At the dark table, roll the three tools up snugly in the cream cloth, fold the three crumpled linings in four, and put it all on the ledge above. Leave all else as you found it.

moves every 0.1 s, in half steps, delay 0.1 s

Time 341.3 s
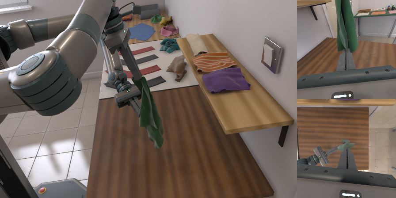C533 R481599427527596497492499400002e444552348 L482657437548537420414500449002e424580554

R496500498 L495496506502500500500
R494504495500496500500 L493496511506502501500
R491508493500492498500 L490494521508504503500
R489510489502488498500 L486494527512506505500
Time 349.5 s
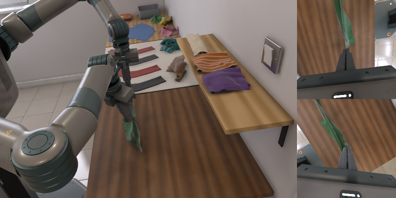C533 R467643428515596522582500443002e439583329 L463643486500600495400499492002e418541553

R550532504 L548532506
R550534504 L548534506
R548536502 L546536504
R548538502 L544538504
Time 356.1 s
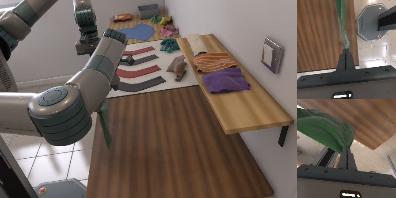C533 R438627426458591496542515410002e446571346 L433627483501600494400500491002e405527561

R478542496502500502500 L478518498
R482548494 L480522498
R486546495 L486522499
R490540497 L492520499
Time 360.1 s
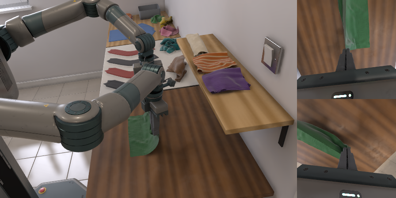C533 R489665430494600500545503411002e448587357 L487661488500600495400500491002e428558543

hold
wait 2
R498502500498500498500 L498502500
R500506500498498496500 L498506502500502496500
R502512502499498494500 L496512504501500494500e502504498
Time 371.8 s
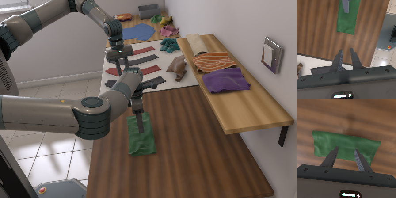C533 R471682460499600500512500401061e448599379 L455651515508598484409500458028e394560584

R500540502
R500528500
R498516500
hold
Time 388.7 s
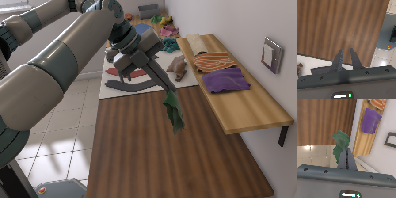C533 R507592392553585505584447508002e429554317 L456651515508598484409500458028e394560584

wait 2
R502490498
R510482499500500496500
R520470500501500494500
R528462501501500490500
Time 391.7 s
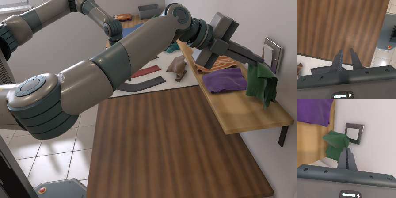C533 R568580397586551507551414504002e443560341 L456651515508598484409500458028e394560584

R514504499
hold
hold
hold
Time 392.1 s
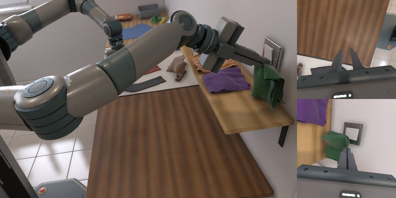C533 R572581397588548508547412504002e444562343 L456651515508598484409500458028e394560584

hold
hold
hold
hold
hold
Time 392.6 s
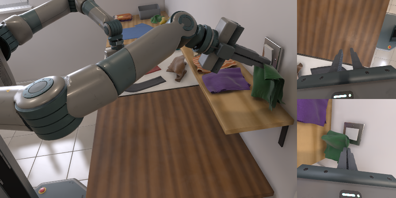C533 R572581397588547508547412504002e444563343 L455651515508598484409500458028e394560584

R498498500
R500502502
R500508504
R500514504500500498500
R498518502
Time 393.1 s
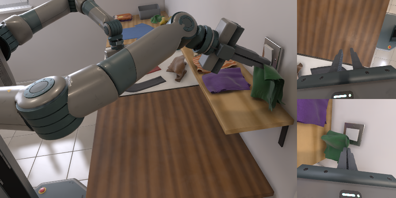C533 R572582398588547508547412504002e444563343 L455651515508598484409500458028e394560584

R488518495500500496500
R477516488
R467516485500500496500
R461516486
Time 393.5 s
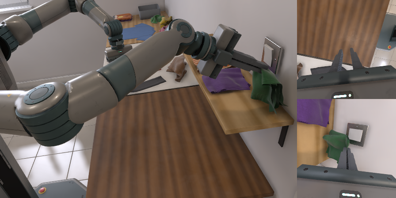C533 R571585397589546508546411504002e444565341 L456651515507598484409500458028e394560584

R459518490500500496500
R461518492
R462520495
R462520495500500498500
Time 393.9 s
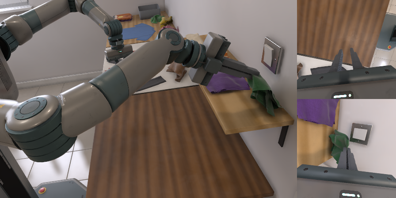C533 R565588396589544507544410504002e441568334 L455651515508598484409500458028e394560584

R462524497500500496500
R462524495
R464524495501500494500
R466524497
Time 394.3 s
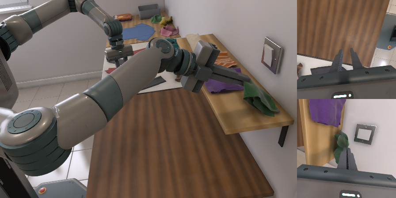C533 R559593395590543507542410504002e439571329 L455651515507598484409500458028e394560584

R468528495501500494500
R468528497
R470530497501498494500e490520481
R472532497501498494500e489524483
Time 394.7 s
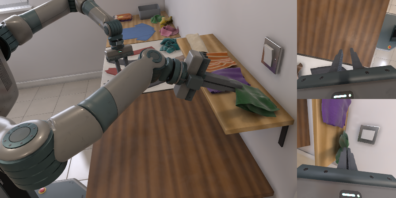C533 R554597395591540508540408504002e437575325 L455651515507598484409500458028e394560584

R474532498501500494500e491528487
R476534498503500494500e491532487
R476536498501500494500
R478536496501500494500
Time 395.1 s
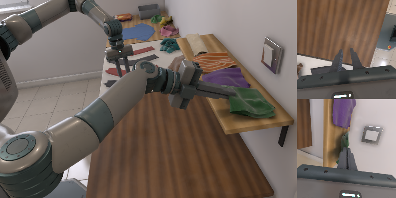C533 R551602394592537508537407503002e435579322 L455651515508598484409500458028e394559584

R478530498
R480524498500500496500
R482518498
R486514497
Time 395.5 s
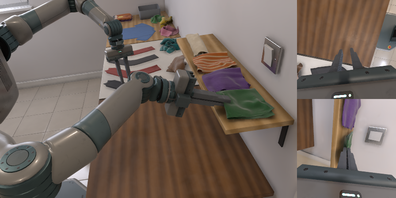C533 R547608394594534508534406503002e433583320 L456651515508598484409500458028e394560584

R492508497
hold
hold
hold
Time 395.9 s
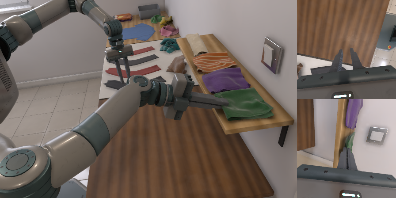C533 R546610394594534508534406503002e433585319 L456651515508598484409500458028e394560584

hold
R498494500500500500507
R500490500500500502517
R500486500
R498490500500500504500
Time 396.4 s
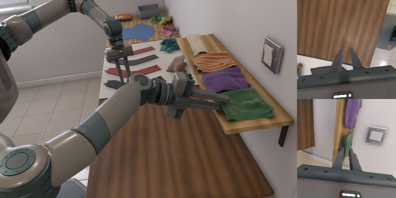C533 R546609394594534508534406503019e433584319 L455651515508598484409500458028e394560584

hold
hold
R498494500
hold
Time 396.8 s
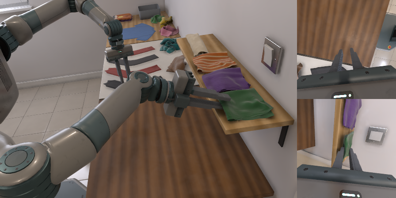C533 R546608394593536508536407503019e433583319 L455651515507598484409500458028e394560584

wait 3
R498498500
hold
hold
R490498499
R480498498
R466500497500500502500
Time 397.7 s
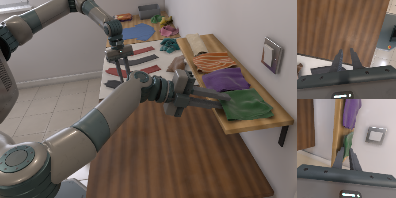C533 R546608394593536508536407503019e433583319 L456651515507598484409500458028e394560584

R456500496500500504500
R442498495499500506500
R432496492499500510500e484482476
R423490487501500514500e479472468
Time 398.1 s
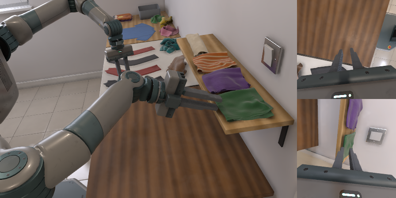C533 R539608394592538508538407503019e431583317 L455651515507598484409500458028e394560584

R419484487500500518500
R427482485500502520500
R441478487502504520500
R459480488509506517500
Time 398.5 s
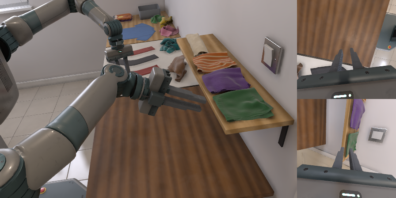C533 R527606391588546508546411503019e428578311 L455651515508598484409500458028e393560584

R471482489515510513500
R479482492519514510500
R483482490519516508500
R485482493521516508500
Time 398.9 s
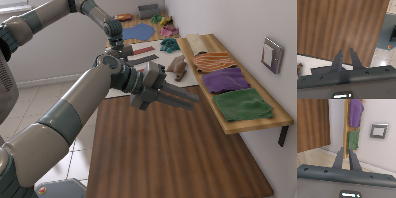C533 R522603390585552507553415493019e426575310 L456651515508598484409500458028e393560584

R485482493521516508500
R485480493521516508500
R487482491521516508500
R489480491522514506500
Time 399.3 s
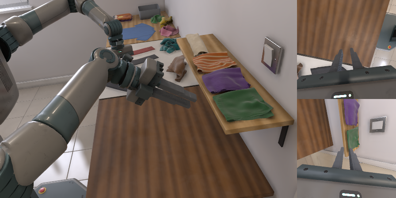C533 R520600389583555505555419478019e426575309 L455651515507598484409500458028e393560584

R489482493522514506500
R489482493521516508500
R489482493521516508500
R491482493521516508500
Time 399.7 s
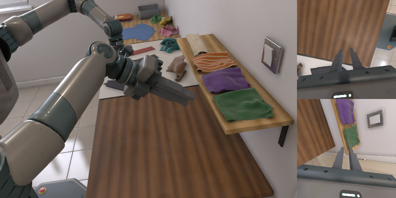C533 R518598387581558506556425464019e426574309 L455651515508598484409500458028e393560584

R493480493521516508500
R495482493521516508500
R495480493521516508500
R495482493522514506500
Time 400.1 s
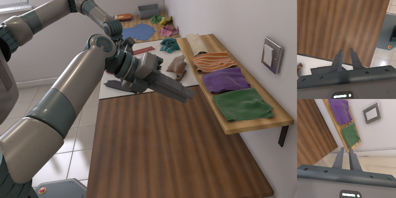C533 R518595386579561506555433450019e426573309 L455651515508598484409500458028e393560584

R495482493522514506500e500492500
R497484494520514506500
R496484496516512505500
R496490496512510505500
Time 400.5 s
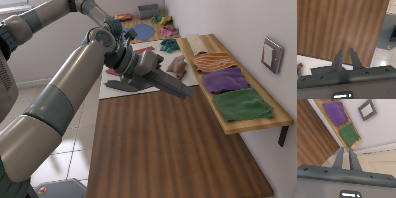C533 R517592385577563507553442438019e426572309 L455651515507598484409500458028e394560584

R498492498510506503500
R498492498506504503500
hold
hold
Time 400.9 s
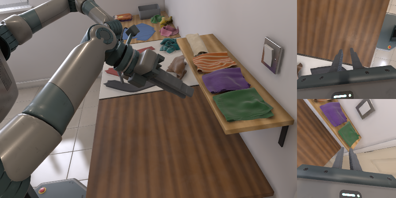C533 R517591385576564507552446434019e426572309 L456651515507598484409500458028e394559584

hold
hold
R499498506504500500500
R499496510508500501500
R503492516512500503500
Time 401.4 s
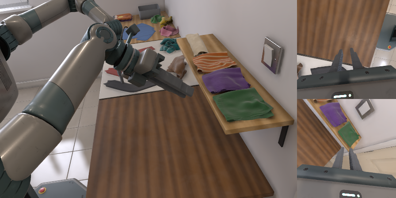C533 R517591385576565507552447433019e426572309 L455651515508598484409500458028e394559584

R506490523516500505500
R509488531522502506500
R515488537526502506497
R516488544530502507500
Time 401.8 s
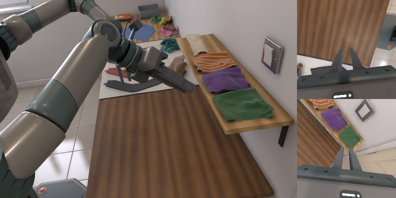C533 R519590389574566513553455428017e427572311 L455651515508598484409500458028e394559584

R520488544530500507500
R522490546531500509500
R526490547529500509497
R528492547529502509500
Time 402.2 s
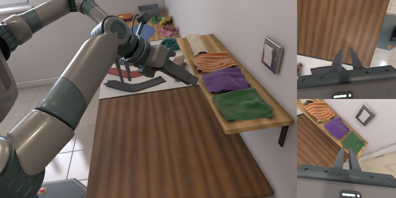C533 R522589397571566524554470421013e430574314 L455651515508598484409500458028e394559584

R530494549530502507500
R530494551532502507500
R532494551532500507496
R532496551530502507500
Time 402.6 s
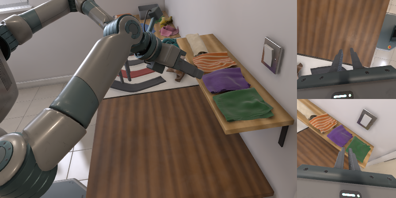C533 R528588405568565534554487417009e433576319 L456651515508598484409500458028e394559584

R534498549526504504500
R536498551518508502500
R540500552510512499500
R543502556504514498500
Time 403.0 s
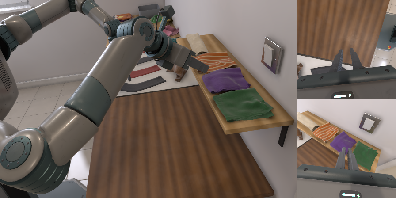C533 R534588413567561541552500415009e437579325 L456651515508598484409500458028e394559584

R547504556502516496503
R549506557500516496503e535494577
R551508557500516496496e531494577
R555508557500516496500
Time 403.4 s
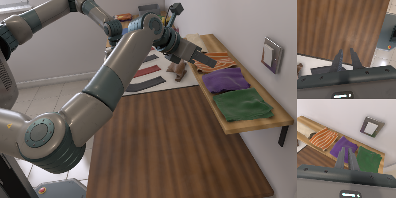C533 R542589423571560536545500411012e442579335 L456651515508598484409500458028e394559584

R559508560502516496488
R561512560502516496500
R563514558502516496500
R557514553500514496500
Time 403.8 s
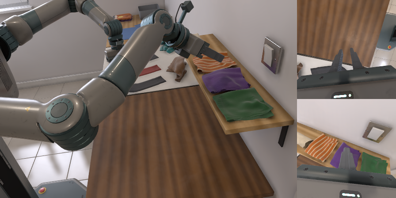C533 R552591433575559530537500407000e447578349 L456651515508598484409500458028e394560584

R550512547500512496500
R539508536500510498500
R530506527500508498500
hold
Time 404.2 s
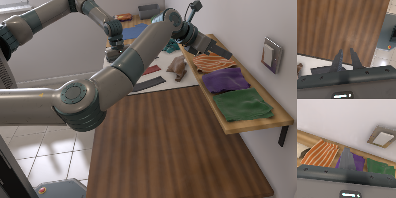C533 R561593441577558525531500405000e450577364 L456651515508598484409500458028e394560584

hold
R500498498
hold
hold
hold
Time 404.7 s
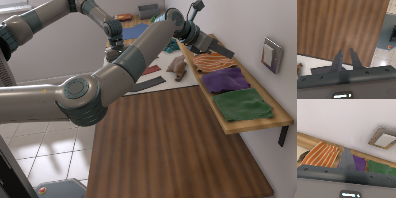C533 R562594442578558524529500404000e450577368 L455651515508598484409500458028e393560584

R502500500
R506504501
R512510503
R518516506
R522522506
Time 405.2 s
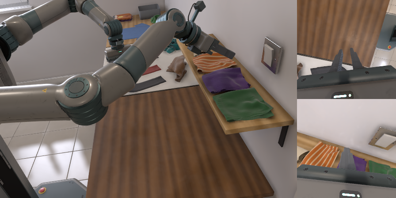C533 R563595442578558524529500404000e450577369 L455651515508598484409500458028e393560584

R524528506
R524532506
R520536506500500498500
R516534503
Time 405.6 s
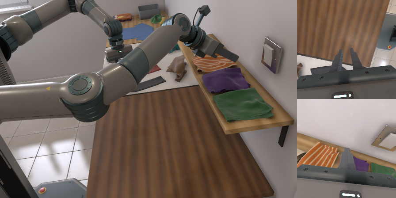C533 R568599444578558524529500404000e451578374 L455651515508598484409500458028e393560584

R510532501
R506524501
R502518498
hold
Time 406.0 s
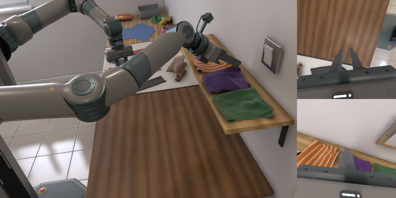C533 R570605445578557524529500404000e451581377 L456651515508598484409500458028e393560584

R498502498
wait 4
R496498496
hold
hold
R496500496
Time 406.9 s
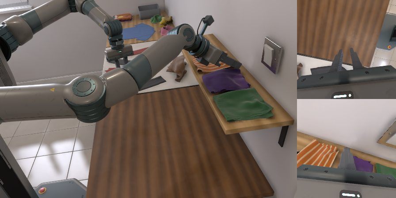C533 R571606445579557524529500404000e451582377 L455651515508598484409500458028e393560584

R496504496
R496506498
R496508498
R496510498
R496510498
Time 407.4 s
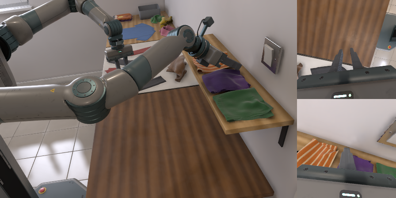C533 R571607445579557524529500404000e451582377 L455651515508598484409500458028e393560584

R496510496
R496510496
R496510496502502500500
R496510498
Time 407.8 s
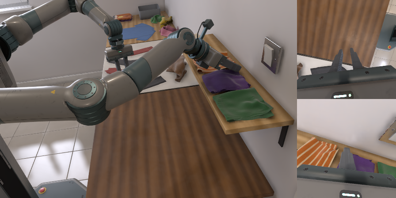C533 R571609445579557524529500404000e451584376 L455651515508598484409500458028e393560584

R496508498
R496508498500500500500
R496508498
hold
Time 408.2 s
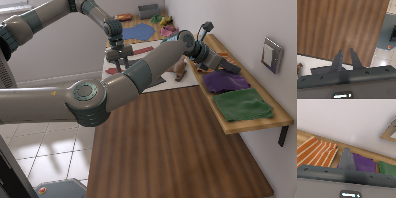C533 R571611445579557524529500404000e450585376 L455651515508598484409500458028e393560584

R496498498
hold
hold
hold
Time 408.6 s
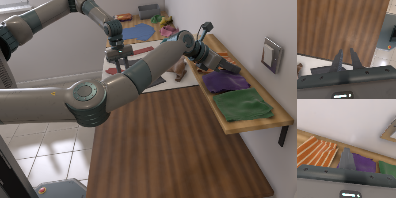C533 R571611445579557524529500404000e450585376 L456651515508598484409500458028e394560584

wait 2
R496490498
R496480498
R496466498
R494456497500498502500
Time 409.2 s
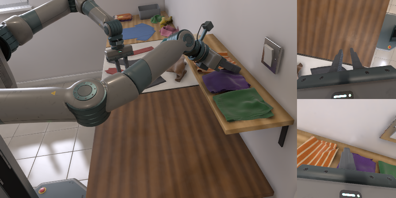C533 R570610445579557524529500404000e450584376 L456651515507598484409500458028e393560584

R494454501500496502500
R491456509500494500500
R488462527500490500500
R486466545500488500500
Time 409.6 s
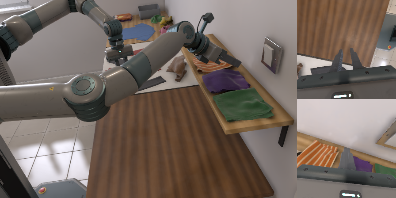C533 R570604445578558525530500405000e451580377 L455651515508598484409500458028e393560584

R482472563500488500500
R483476573500488500500
R483482575500488500500
R487488573500488498500
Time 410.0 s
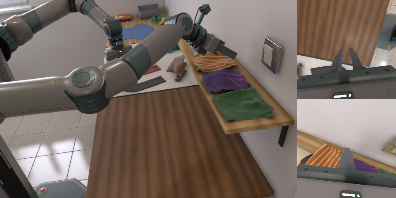C533 R568599454576558530537500407000e451577382 L455651515508598484409500458028e393560584

R490496569500488498500
R492502566500486498500
R494506564502486498500
R496510562502488498500
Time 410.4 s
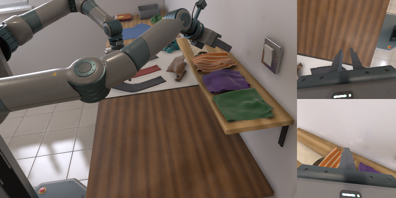C533 R567598466574558535543500410000e450575392 L455651515508598484409500458028e394560584

R499514556502490498500
R500514550500490498500
R499512538500492498500
R497510528500494498500
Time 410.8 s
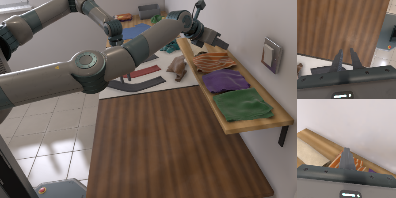C533 R567600476572557541549500413000e448575402 L455651515508598484409500458028e394560584

hold
R494502503
hold
hold
